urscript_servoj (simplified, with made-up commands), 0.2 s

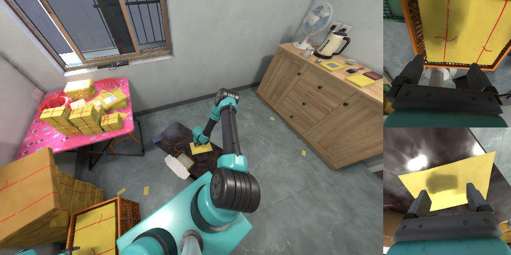R joints 40 72 110 -128 27 112, 453 -431 459, -4 -9 -99, -39 -91 10, 77. L joints 56 49 121 58 -13 -46, 227 528 607, 0 0 -100, 93 -36 0, 94. Camera 30 -42 1492, 48 -34 -81, -58 -82 0
right: servoj([0.7000, 1.2619, 1.9165, -2.2270, 0.4668, 1.9470])
right: rq_move(47)
left: servoj([0.9751, 0.8547, 2.1156, 1.0127, -0.2285, -0.8020])
left: rq_move(0)

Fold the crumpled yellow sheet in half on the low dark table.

right: servoj([0.7319, 1.2889, 1.9058, -2.2851, 0.4787, 1.9618])
right: rq_move(45)
